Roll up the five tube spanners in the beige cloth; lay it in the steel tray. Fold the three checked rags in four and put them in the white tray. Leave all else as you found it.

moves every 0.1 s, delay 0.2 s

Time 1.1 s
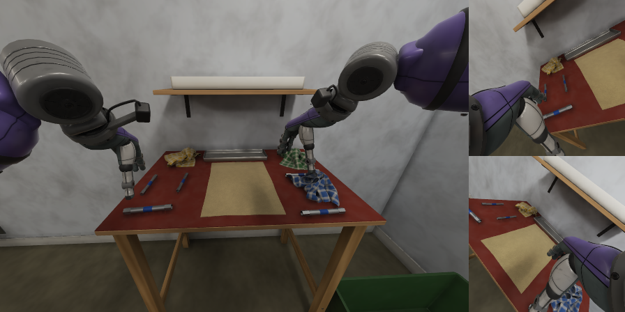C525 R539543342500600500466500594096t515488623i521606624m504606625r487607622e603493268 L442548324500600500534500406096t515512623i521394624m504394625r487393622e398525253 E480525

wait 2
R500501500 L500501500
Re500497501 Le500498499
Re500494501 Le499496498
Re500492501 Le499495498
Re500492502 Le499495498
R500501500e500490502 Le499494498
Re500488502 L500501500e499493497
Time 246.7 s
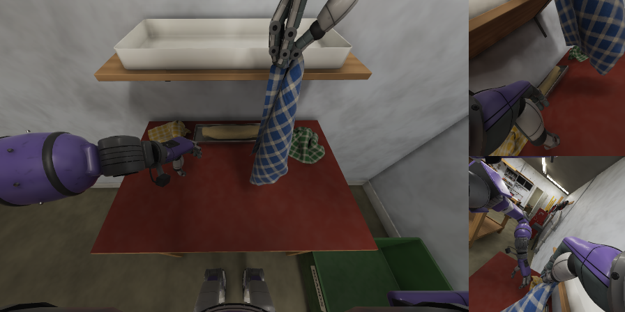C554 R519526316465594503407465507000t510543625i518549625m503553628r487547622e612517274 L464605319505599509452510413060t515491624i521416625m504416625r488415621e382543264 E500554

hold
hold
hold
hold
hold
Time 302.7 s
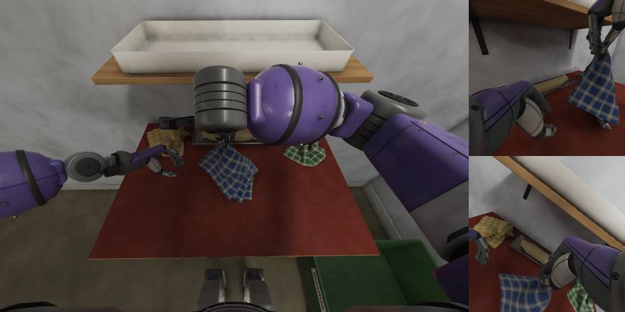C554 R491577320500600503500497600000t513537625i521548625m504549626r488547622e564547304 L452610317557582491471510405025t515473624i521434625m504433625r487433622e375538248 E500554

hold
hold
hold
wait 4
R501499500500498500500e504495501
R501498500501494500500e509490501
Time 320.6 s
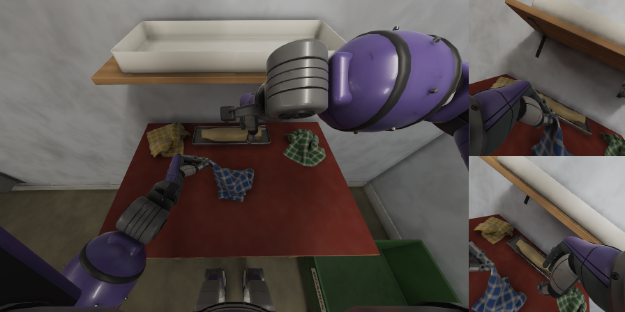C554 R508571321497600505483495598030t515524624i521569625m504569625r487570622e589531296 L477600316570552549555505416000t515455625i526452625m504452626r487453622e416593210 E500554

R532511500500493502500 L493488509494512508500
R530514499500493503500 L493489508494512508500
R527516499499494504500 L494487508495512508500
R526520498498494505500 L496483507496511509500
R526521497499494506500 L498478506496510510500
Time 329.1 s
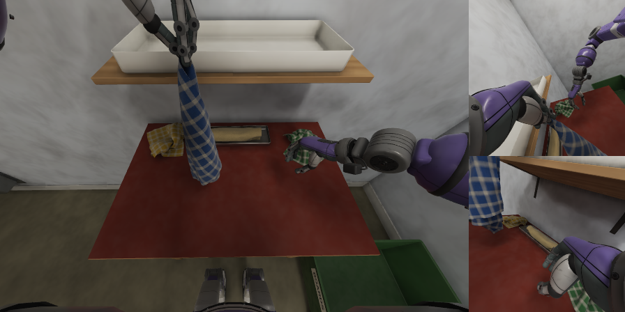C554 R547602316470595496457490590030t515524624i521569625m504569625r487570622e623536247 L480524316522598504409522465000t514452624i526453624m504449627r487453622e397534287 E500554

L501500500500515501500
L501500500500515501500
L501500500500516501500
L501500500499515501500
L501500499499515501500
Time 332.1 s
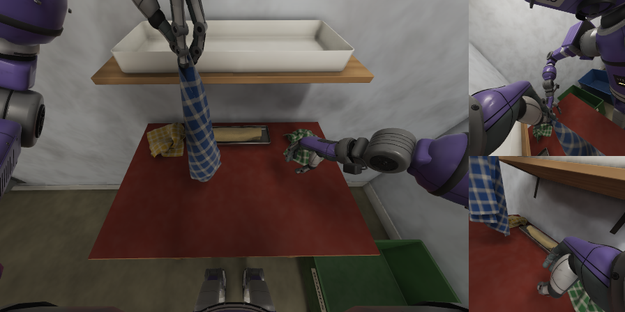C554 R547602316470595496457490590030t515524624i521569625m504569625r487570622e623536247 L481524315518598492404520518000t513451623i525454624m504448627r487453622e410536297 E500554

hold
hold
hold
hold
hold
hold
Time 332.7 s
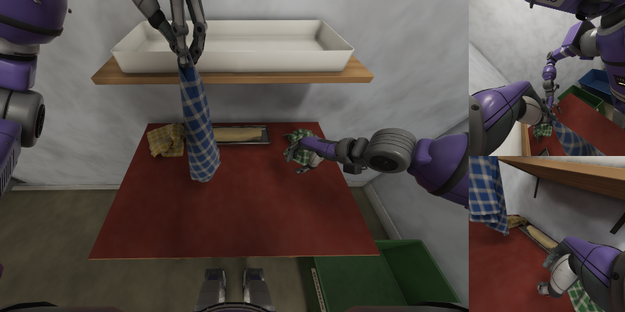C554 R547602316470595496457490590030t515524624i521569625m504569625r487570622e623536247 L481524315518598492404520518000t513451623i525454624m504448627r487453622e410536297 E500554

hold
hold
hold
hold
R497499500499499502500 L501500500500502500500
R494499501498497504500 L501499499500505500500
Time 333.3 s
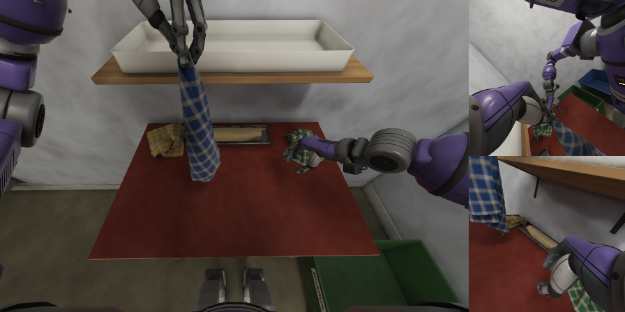C554 R547602316470595496457490590030t515524624i521569625m504569625r487570622e623536247 L481524315518598492404520518000t513451623i525454624m504448627r487453622e410536297 E500554

R491498502496495505500 L502499498500507501500
R490497503495494506500 L503499498500509501500
R488496503494493508500 L503499497501511501500
R487497503494493508500 L503498497501511501500e505491504
R487496503495493508500 L502498497501510502500e501487502
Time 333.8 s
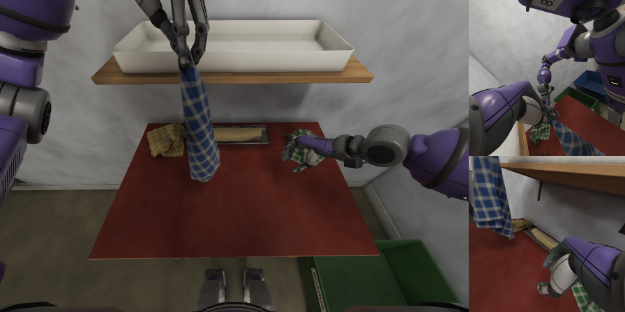C554 R544602317465593490453491588030t515524624i521569625m504569625r487570622e622536250 L481524315517598491405519525000t513451623i525454624m504448627r487453622e413535298 E500554

R487496503495493508500 L502498497500510502500
R487497502494493508500 L503499497500510501500e504490503
R487497503494493508500 L503499498501510501500e503488502
R487497503494494508500 L502499498501510501500
R487497502495494508500 L503498497501511501500e506489503
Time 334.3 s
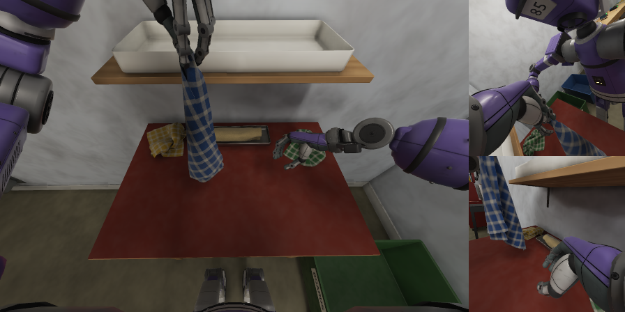C554 R536599318453585475442493581030t515524624i521569625m504569625r487570622e619540257 L483523313512599488412516544000t513451623i525454624m504448627r487453622e415530300 E500554

R487498502495493507500e492508514 L503499497500510501500e504488502
R487496503495493508500e490508515 L503498497501510501500
R487496503494493508500 L502499497501510501500
R487498502494494507500 L503499497500510501500e507492503
R489499502495495506500 L502500498500508501500
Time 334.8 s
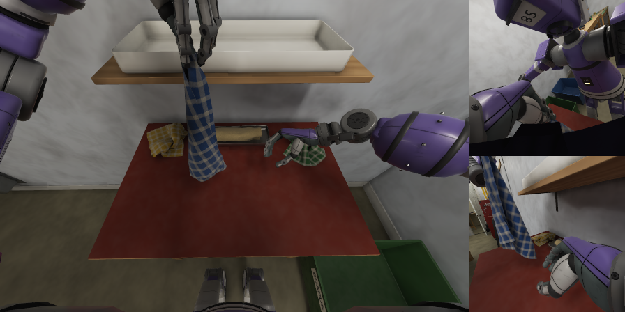C554 R529597319447576462435492575030t515524624i521569625m504569625r487570622e615545264 L484523312509599488420514559000t513451623i525455624m504448628r487453622e418525302 E500554

R492498502497496505500 L502499498501506501500e502491501
R496498501
hold
hold
hold
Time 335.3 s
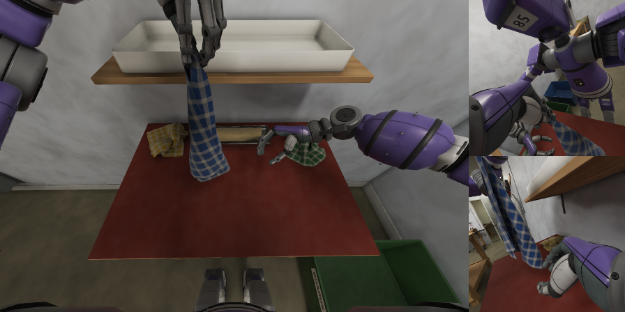C554 R524596319443566451429490569030t515524624i521569625m504569625r487570622e611549269 L485522310505599488429512570000t513451623i525455624m504448628r487453622e420521302 E500554

hold
L500500500500501500500
hold
hold
hold
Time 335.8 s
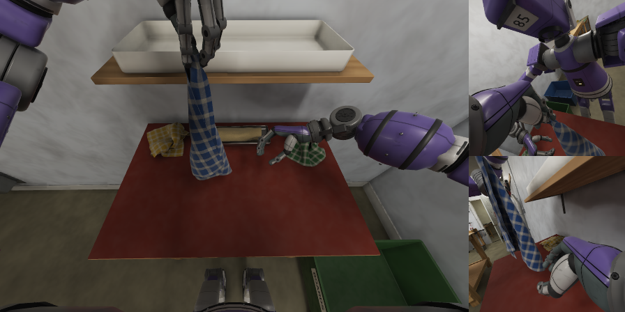C554 R524596319443566451429490570030t515524624i521569625m504569625r487570622e611549269 L485522311505599488429512570000t513451623i525455624m504448628r487453622e420521302 E500554

hold
hold
hold
hold
hold
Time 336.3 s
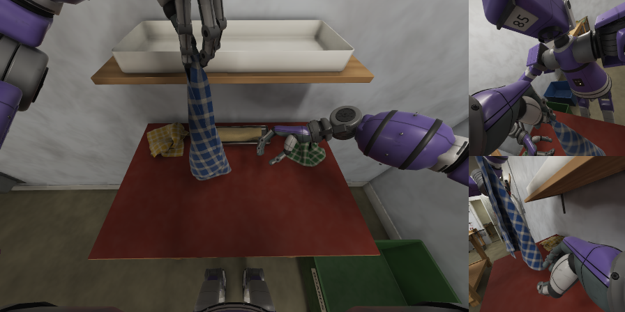C554 R524596319443566451429490570030t515524624i521569625m504569625r487570622e611549269 L485522311505599488430512570000t513451623i525455624m504448628r487453622e420521303 E500554

hold
hold
hold
hold
hold
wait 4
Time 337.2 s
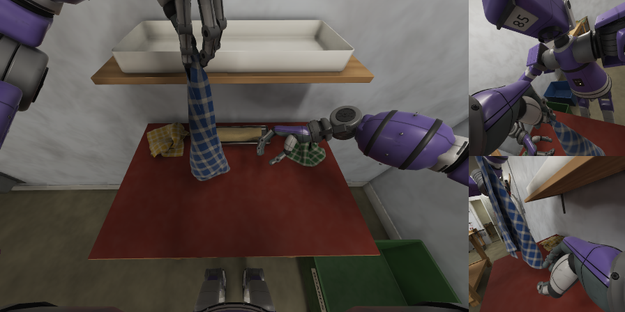C554 R524596319443566451429490570030t515524624i521569625m504569625r487570622e611549269 L485522311505599488430512570000t513451623i525455624m504448628r487453622e420521303 E500554

hold
hold
hold
hold
hold
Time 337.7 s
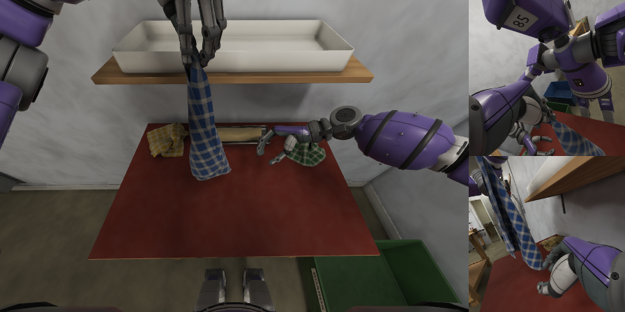C554 R524596319443566451429490570030t515524624i521569625m504569625r487570622e611549269 L485522311505599488430512570000t513451623i525455624m504448628r487453622e420521303 E500554

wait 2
R497499498499502497500t500502500i500498500m500498500r500498500
R494498497499505495500t500505500i500497500m500499500
R491497495498508492500t500501500i500499500m500498500
R489496493498510490500t500504500i500497500
R487494493498511489500t500499500i500501500
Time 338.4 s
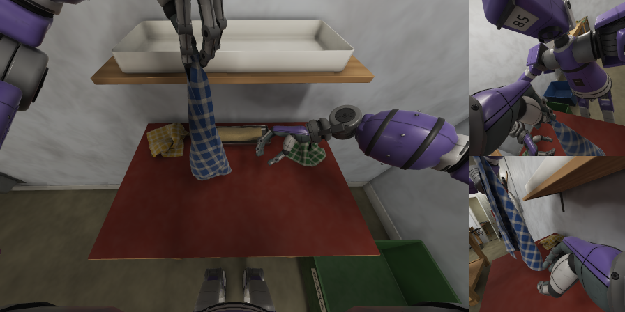C554 R523595319443567452431493572027t515526624i521567625m504568625r487569622e611548269 L485522311505599488430512570000t513451623i525455624m504448628r487453622e420521302 E500554

R486494493498511489500
R486495492498511489500
R486495492497512489500
R485495493497512493500e495486510
R484496493497511497500
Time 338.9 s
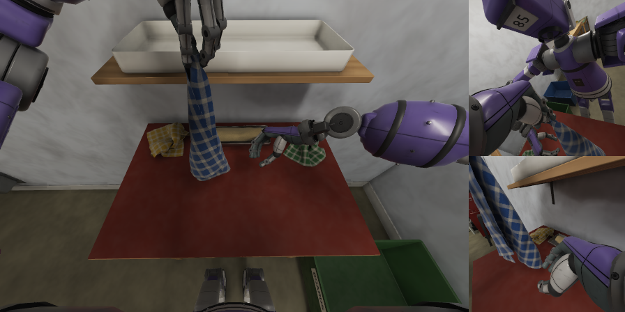C554 R517594316448575459444506583026t515527624i521567625m504567625r487568622e613538271 L485522311505599488430512570000t513451623i525455624m504448628r487453622e420521303 E500554

R482498493496510503500
R481501493495510509500
R481501493495509512500
R480501491495509513500
R479501491496509513500
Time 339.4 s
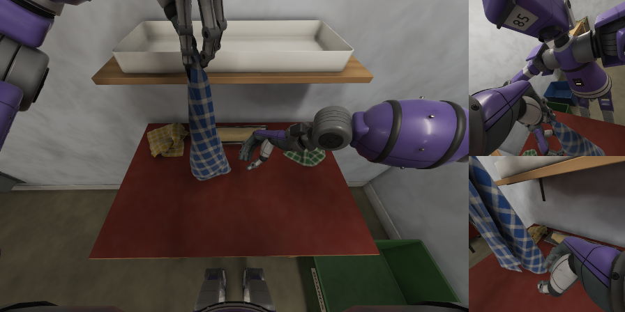C554 R508592312445576465461514591026t515526624i521568625m504567625r487568622e611537275 L485523311505599488430512570000t513451623i525455624m504448628r487453622e420521303 E500554

R479501491496509513500
R484500493496508511500
R489500496497506508500
R494500498
hold
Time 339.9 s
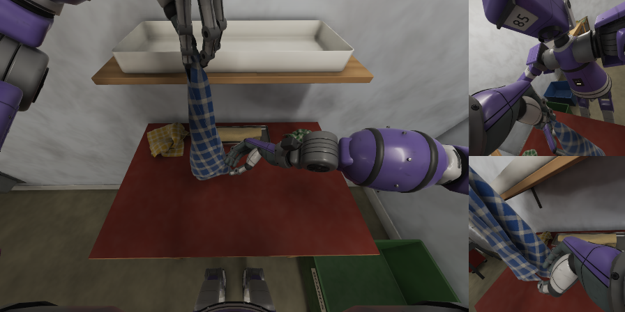C554 R496592308423557470474515595026t515526624i521568625m504567625r487568622e609550272 L485523311505599488430512570000t513451623i525455624m504448628r487453622e420521303 E500554

hold
hold
hold
hold
R498502500
R497504500
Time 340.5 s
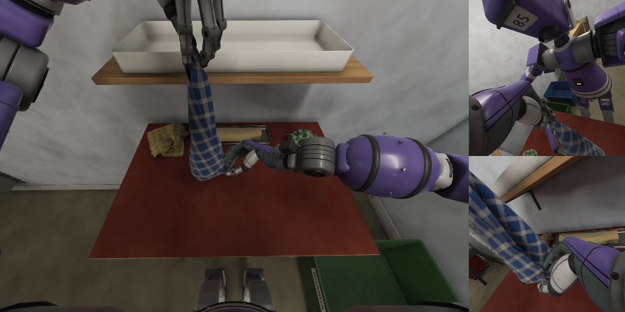C554 R495592307420554472476515596026t515526624i521568625m504567625r487568622e608552271 L485523311505599488430512570000t513451623i525455624m504448628r487453622e420521303 E500554

R494507499
R493508498
R491508498
R491506498
R492504498
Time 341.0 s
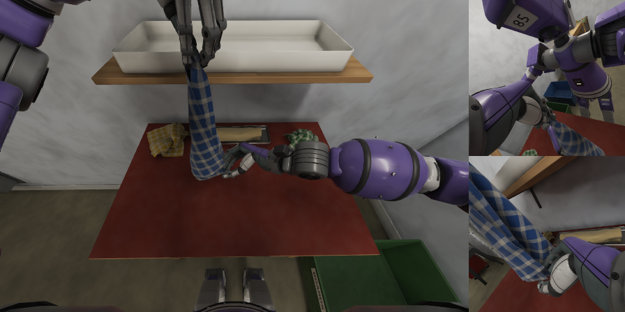C554 R492595307421554472476515596026t515526624i521568625m504567625r487568622e607555272 L485523311505599488430512570000t513451623i525455624m504448628r487453622e420521303 E500554

R494503498
hold
hold
hold
Rt500501500i500498500m500498500r500497500
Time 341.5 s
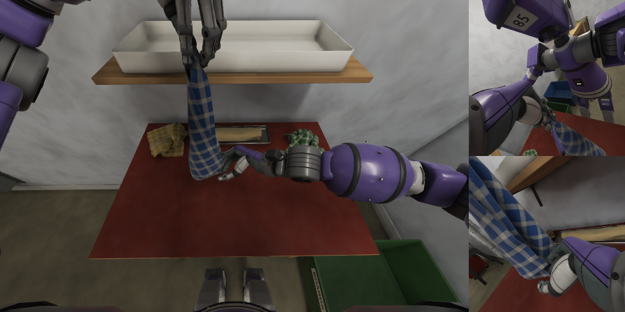C554 R489596306420554472476515596026t515526624i521568625m504567625r487568622e604559273 L485523311505599488430512570000t513451623i525455624m504448628r487453622e420521303 E500554

Rt500504500i500495500m500496500r500494500
Rm500496500
Ri500495500m500495500r500494500
Rt500503500i500495500m500495500r500494500
Rt500503500i500495500m500495500r500494500
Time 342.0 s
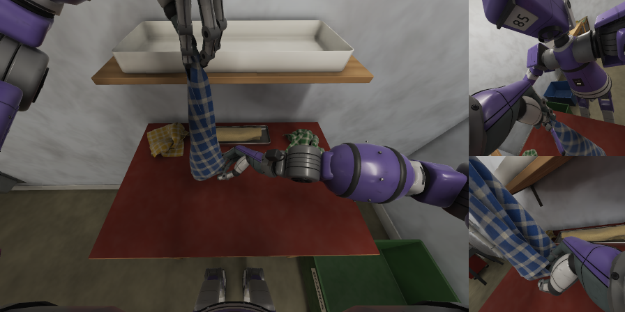C554 R489596306420554472476515596019t515529624i521563625m504563625r487563622e604559273 L485523311505599488430512570000t513451623i525455624m504448628r487453622e420521303 E500554

Ri500495500m500495500r500494500
Rt499503500i500495500m500495500r500494500
Rt499504500i500494500m500495500r500494500
Ri500494500m500495500r500494499
Rt500504500i500494499m500495500r500494499
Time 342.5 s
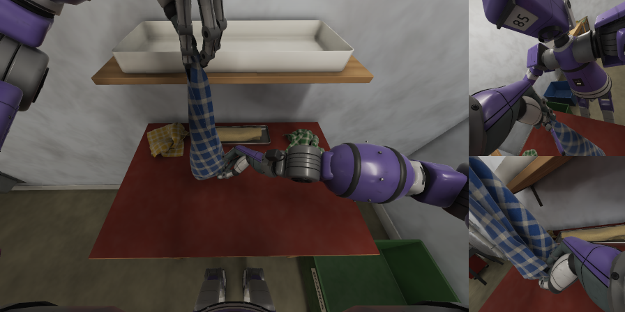C554 R489596306420554472476515596008t515533624i521556626m504556625r487554622e604559273 L485523311505599488430512570000t513451623i525455624m504448628r487453622e420521303 E500554

Rt500504500i500494499m500495500
Rt500504500i500495499m500495500
Rt500505500m500496500
Rt500506500
Rt500507500
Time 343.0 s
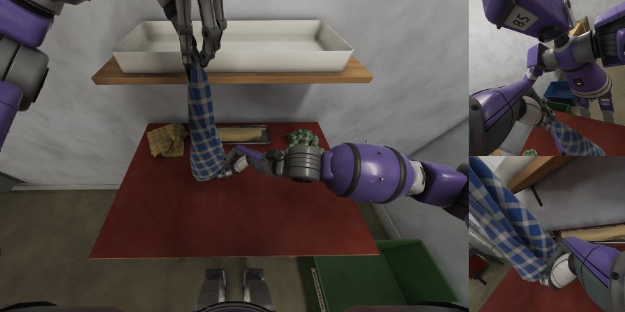C554 R489596306420554472476515596000t515537625i522550626m504549626r487547621e604559273 L485523311505599488430512570000t513451623i525455624m504448628r487453622e420521303 E500554

Rt501506498i499497499m500498499
Rt502514495i498492497m501495498
Rt503522491i498487494m501493496
Rt503525490i498485494m501492496
hold
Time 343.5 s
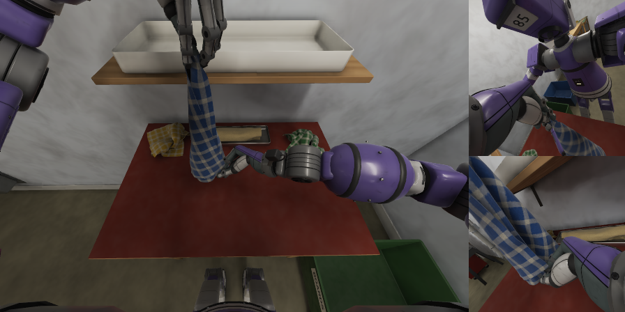C554 R489596306420554472476515596000t514539625i521549625m504547626r487547621e604559273 L485523311505599488430512570000t513451623i525455624m504448628r487453622e420521303 E500554

hold
hold
hold
Ri496487494
hold
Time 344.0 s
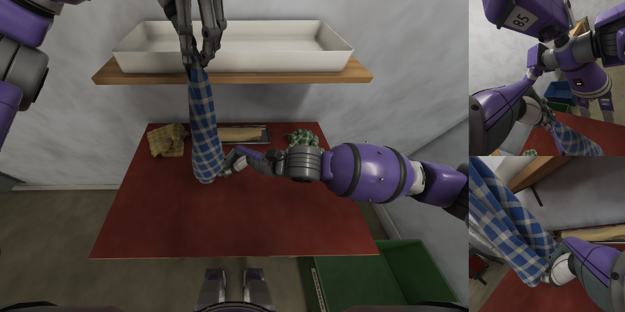C554 R489596306420554472476515596000t515541625i523548625m504546625r487547621e604559273 L485523311505599488430512570000t513451623i525455624m504448628r487453622e420521303 E500554

Rm501494496
hold
hold
hold
hold
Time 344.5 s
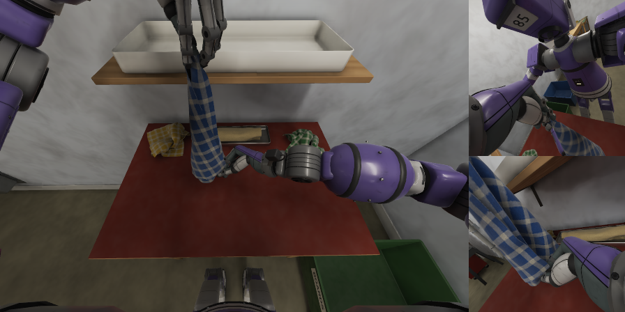C554 R489596306420554472476515596000t514541624i521549625m503547625r487547621e604559273 L485523311505599488430512570000t513451623i525455624m504448628r487453622e420521303 E500554

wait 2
R504497502501500498500 L498502501499498500500
R508493503502500495500e505486505 L495504502499496499500
R513488506503500492500 L492507502499493498500
R517484508503500490500 L490508503499491497500
R519482509504500489500 L490509503498491496500
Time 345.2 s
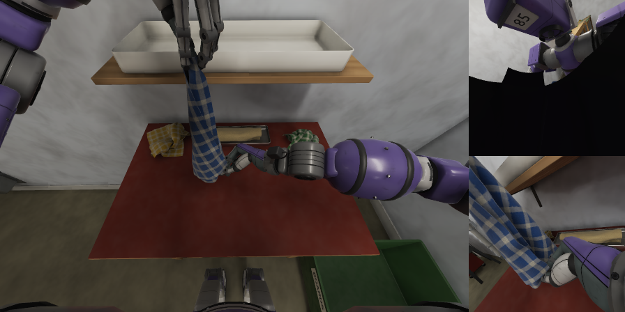C554 R491595307422557472476514596000t514541624i521549625m503547625r487547621e605556273 L484523311506599488428513568000t513451623i525455624m504448628r487453622e419522302 E500554

R519483508504500488500 L490509504498491496500
R519484508504500488500 L490509504498491497500
R519483509504500489500 L490509503499490497500
R518483509504500489500 L490510503499490497500
R517483508504500488500 L489510504498490497500
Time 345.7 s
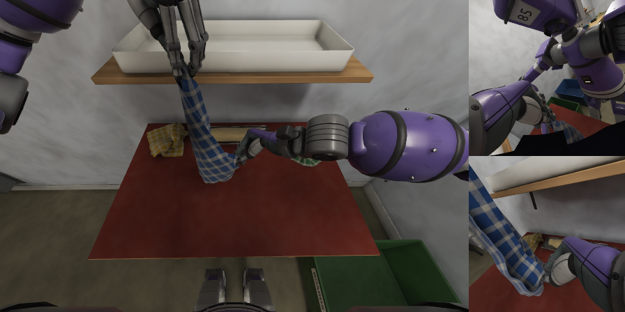C554 R502586311436574478480512597000t514542624i521549625m503547625r487547621e609544275 L479528313514598486418520554000t513451623i525454624m504448627r487453622e410528297 E500554

R516483507504500488500 L489511504498491496500
R516482508504501488500 L489512504499491496500
R515482507503502488500 L488513505499491496500e481508483
R514482506503502488500 L488514506499491496500
R513482506503502488500e497481506 L488515506500491496500
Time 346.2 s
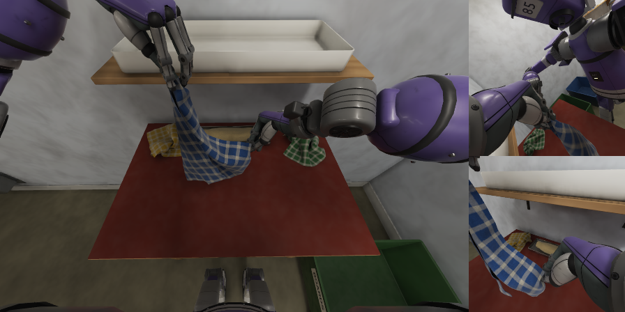C554 R510579315451586483482509598000t514542624i521550625m503547625r487547621e611535275 L474533315522597487412525540000t513451623i525454624m504448627r487453622e401533290 E500554

R513482507503502488500 L488516506500490495500
R513482507503502488500 L487515506500490495500
R512484506503502488500 L487516506500491496500
R512483506504502488500 L488516506500491496500
R511484505503502488500 L488516506499491495500
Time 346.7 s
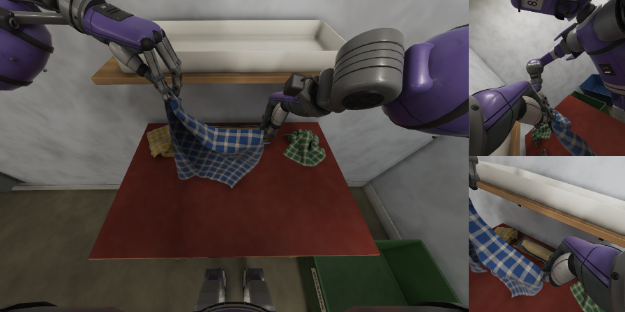C554 R519569319472596490489507599000t514542624i521550625m503547625r487547621e609526278 L467542318533594492409534523000t513451623i525454624m504449627r487453622e392538281 E500554

R509485504503502489500 L488517505499492495500
R508485503503502488500 L488518505500492495500
R507486503503502488500 L489519505500492494500
R507487503503502489500 L490519505500492494500
R506489502503501491500 L491517504499493495500
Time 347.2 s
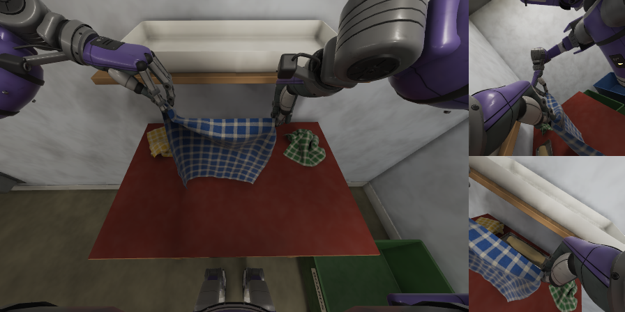C554 R525561322492600497493503600000t514542624i521550625m503547625r487547621e605519282 L461551321542591497410542509000t514451623i525454624m504449627r487453622e386542271 E500554

R504492501502501493500 L494511503500495497500
R502496501 L497506501500497498500
R501499501500500498500 L499502500
hold
hold
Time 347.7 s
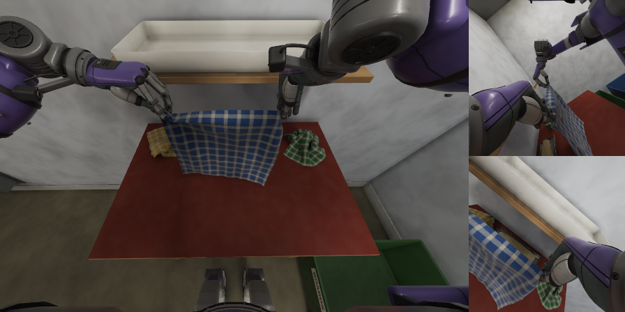C554 R528556323505600500495500600000t514542624i521550625m503547625r487547621e602514285 L458557323548588500412548500000t514451623i526454624m504449627r487453622e382545263 E500554

hold
hold
hold
hold
hold
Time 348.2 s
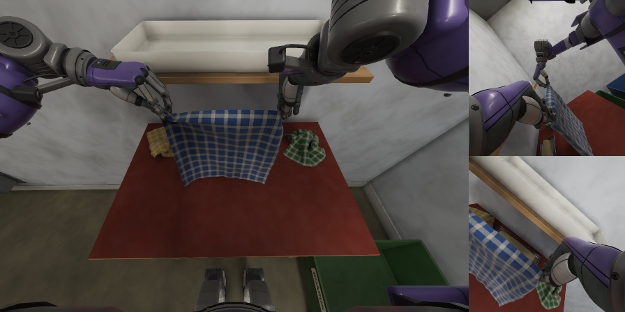C554 R528557323505600500495500600000t514542624i521550625m503547625r487547621e602514285 L458557323548588500412548500000t514451623i526454624m504449627r487453622e382545263 E500554

hold
R500500501 L500500502 B499500500
R500500503 L500500503 B497500500
R500500505 L501500505 B495500500
R500500506 L501500505 B494500500
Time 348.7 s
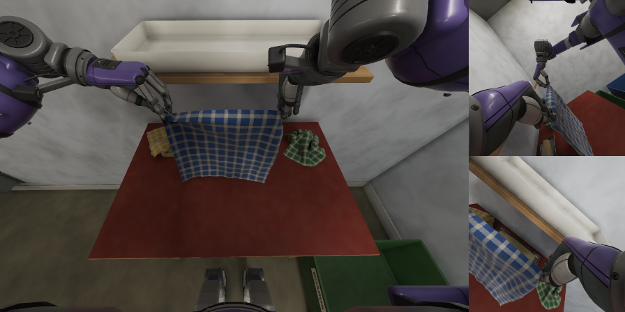C554 R528557323505600500495500600000t514542624i521550625m503547625r487547621e602514285 L458557323548588500412548500000t514451623i526454624m504449627r487453622e382545264 E500554

R501500507 L500500507 B492501500
R501500509e499497500 L500500509 B491501500
R500500510 L500499510 B489501500
R500499512 L501499512 B488501500
R501500512 L502500513 B487501500
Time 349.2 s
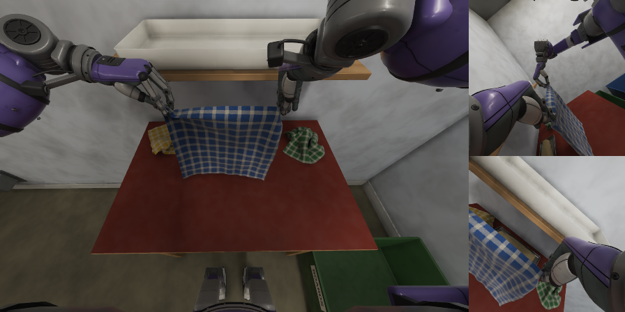C554 R528557327505600500495500600000t514542624i521550625m503547625r487547621e601514286 L459557327548588500412548500000t514451623i526454624m504449627r487453622e384546267 E500554

R501500514 L501500515 B486500500
R501500515 L501500515e507498512 B485500500
R502500516 L501500515 B485501501
R501500516 L501500516 B484501501
R500500516 L500500517 B483501500
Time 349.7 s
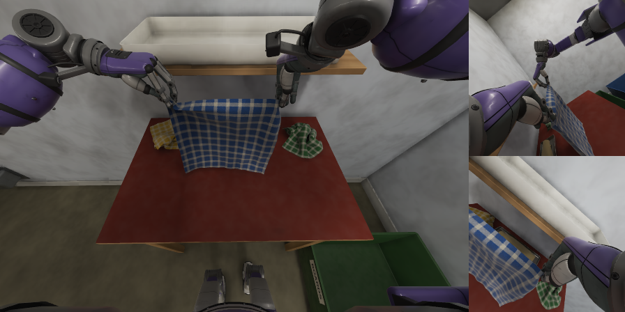C554 R529557334505600500495501600000t514542624i521550625m503547625r487547621e600515287 L459557335548588500412548500000t514451623i526454624m504449627r487453622e388547273 E500554

R501500517 L501500517 B483501500
R502499516 L502499516 B483501500
R501500517 L501500517 B483501500
R501500517 L501500517 B483501500
R501500517 L501500517 B483501500
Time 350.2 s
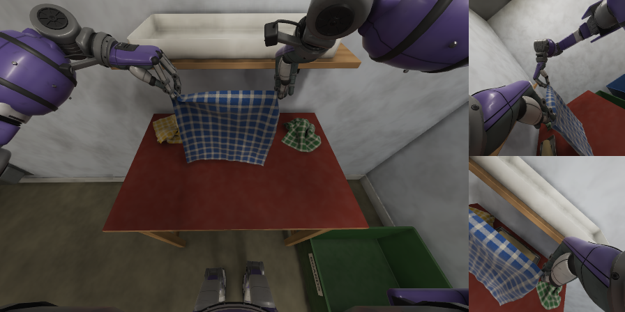C554 R529557343505600500495501600000t514542624i521550625m503547625r487547621e598515290 L460557343548588500412548500000t514451623i526454624m504449627r487453622e393547281 E500554

R501500515 L501500516 B484501500
R501500515 L501500515 B485501500
R501500516e496497503 L501501516 B485501500
R501500513 L501500514 B487501500
R501500512 L501500512 B488501500
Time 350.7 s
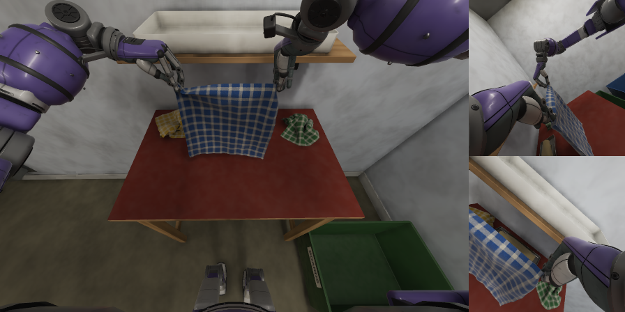C554 R530557352505600500495500600000t514542624i521550625m503547625r487547621e596516292 L460557352548588500412548500000t514451623i526454624m504449627r487453622e400546287 E500554

R501500512 L501499511 B489501501
R501500511 L501500510 B490501501
R501500509 L501500509 B491500500
R500500506 L500500507 B493500500
R501500505 L501500506 B494500500
